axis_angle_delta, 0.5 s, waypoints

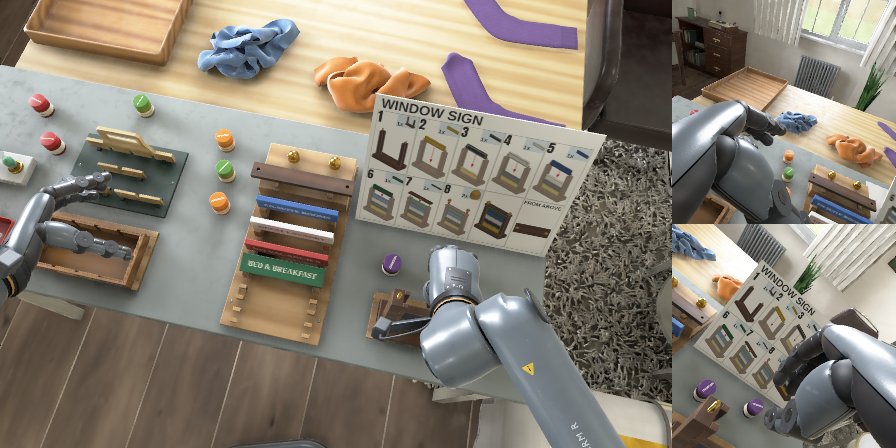R 472 -380 1112, 9 -6 -99, 95 -30 10, 24, tips 17 27 124, 25 67 125, 6 67 125, -13 40 67. L 575 80 1222, 24 -70 -67, -94 -35 3, 96, tips 17 13 122, 29 -106 123, 6 -107 125, -18 -107 121. Base. Camera 293 -209 1858, 36 -3 -93, -8 -100 0

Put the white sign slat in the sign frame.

right position: 9.4 11.1 -2.1; rotation: 0.03 -0.99 -0.14 1.2; gripper: 2.4; thumb: 0.0 0.0 0.0; index: 0.0 0.0 0.0; ring: 0.0 0.0 -0.1
left position: 0.1 0.0 -0.1; rotation: 0.21 0.92 -0.34 0.1
base: 0.0 0.0 0.0
